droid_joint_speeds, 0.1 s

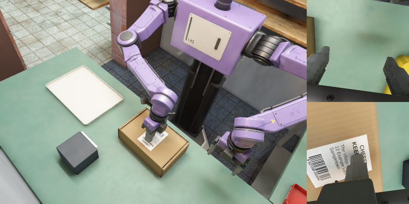R joints 72 5 98 75 -90 -105 16, 552 56 103, 26 -2 -97, 96 -8 26, 0. L joints 134 60 37 106 -48 -86 52, 486 335 181, 0 0 -100, 11 99 0, 94. Torso joints 833. Base. Camera 943 289 886, -54 -33 -77, -62 78 10

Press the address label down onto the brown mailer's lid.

[0.08, 0.57, 0.12, 0.68, 0.55, -0.37, 0.23, 0.98, -0.02, -0.03, 0.01, -0.02, 0.00, 0.01, 0.00, 0.00, 0.003, 0.000, 0.000, 0.00]
